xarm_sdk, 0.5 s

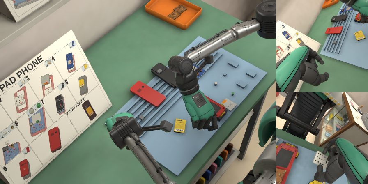R 326 110 53, 0 0 -100, -98 22 0, 20, tips 17 22 107, 17 70 108, 6 44 67, -10 41 60, -22 40 54. L 427 344 139, 0 0 -100, -76 65 0, 15, tips 15 -26 124, 15 -68 125, 6 -44 75, -10 -40 66, -21 -39 60. Base. Camera -29 835 1180, 41 -48 -78, -77 -64 -1
right.set_servo_cartesian([325.7, 109.8, 53.0, -179.7, -0.1, -102.6])
right.set_gripper_position(178)
right.move_thumb(16.9, 21.7, 107.0)
right.move_index(17.5, 69.8, 108.2)
right.move_middle(6.3, 43.8, 66.8)
right.move_ring(-9.7, 41.4, 60.0)
right.move_little(-21.5, 40.3, 54.3)
left.set_servo_cartesian([427.5, 343.6, 138.9, -179.8, -0.2, -130.3])
left.set_gripper_position(135)
left.move_thumb(14.8, -25.8, 124.2)
left.move_index(14.9, -68.2, 125.4)
left.move_middle(6.3, -43.8, 74.6)
left.move_ring(-9.9, -40.2, 66.4)
left.move_little(-20.9, -38.8, 60.0)
base.move(0.0, 0.0, 0.0)

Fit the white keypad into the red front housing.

right.set_servo_cartesian([331.1, 70.7, 59.5, -180.1, -0.4, -134.7])
right.set_gripper_position(143)
right.move_thumb(16.7, 23.6, 105.9)
right.move_index(18.0, 65.8, 106.9)
right.move_middle(6.3, 43.8, 66.7)
right.move_ring(-9.8, 41.5, 59.8)
right.move_little(-21.3, 40.3, 54.2)
left.set_servo_cartesian([427.6, 343.1, 139.0, -179.9, -0.2, -130.3])
left.move_thumb(15.0, -26.0, 124.2)
left.move_index(14.6, -67.7, 125.3)
left.move_middle(5.9, -43.4, 74.2)
left.move_ring(-9.6, -40.3, 66.0)
left.move_little(-20.6, -38.7, 60.0)
base.move(-0.1, -0.1, 0.0)
